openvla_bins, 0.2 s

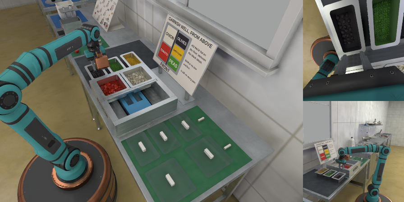R -327 -209 1259, 1 71 71, 86 -36 35, 38. Base. Camera 887, 0 -70 -72

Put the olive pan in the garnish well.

115 124 151 128 128 128 88 128 128 128
